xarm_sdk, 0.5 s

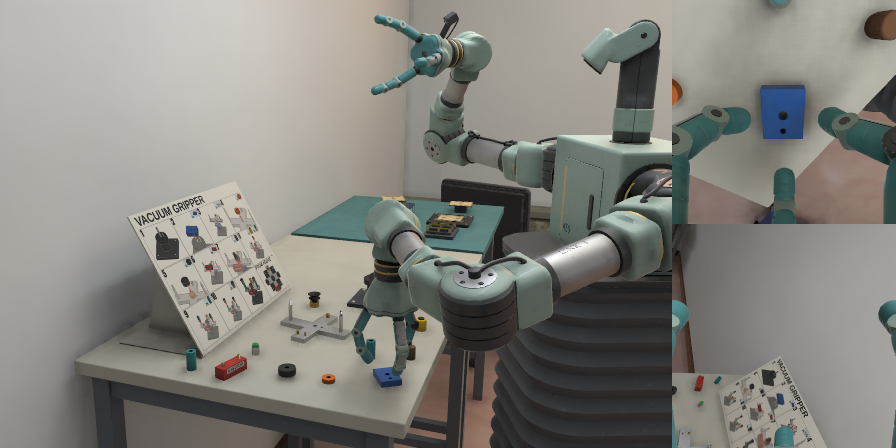R 424 -219 561, 82 57 -7, 58 -81 12, 142, tips 0 -82 147, 71 41 147, -71 41 147. L 451 77 47, -1 0 -100, -74 -67 0, 57, tips 0 37 147, 31 -18 147, -32 -18 147. Base. Camera 589 1095 538, -4 -97 -24, -100 4 1
right.set_servo_cartesian([423.7, -218.7, 560.8, 120.1, -81.9, 95.2])
right.set_gripper_position(850)
right.move_thumb(0.0, -81.8, 146.7)
right.move_index(70.7, 40.8, 146.7)
right.move_middle(-70.7, 40.8, 146.7)
left.set_servo_cartesian([450.9, 77.1, 46.6, 179.8, 0.2, -47.8])
left.set_gripper_position(344)
left.move_thumb(0.0, 37.1, 146.6)
left.move_index(31.4, -18.2, 146.9)
left.move_middle(-32.0, -18.2, 146.9)
base.move(0.0, 0.0, 0.0)

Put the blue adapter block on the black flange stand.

right.set_servo_cartesian([423.7, -218.6, 560.9, 119.7, -81.9, 95.7])
left.set_servo_cartesian([450.8, 78.9, 26.3, 179.7, 0.2, -47.8])
left.set_gripper_position(347)
left.move_thumb(0.0, 36.9, 146.6)
left.move_index(31.8, -18.3, 147.0)
left.move_middle(-32.4, -18.2, 147.0)
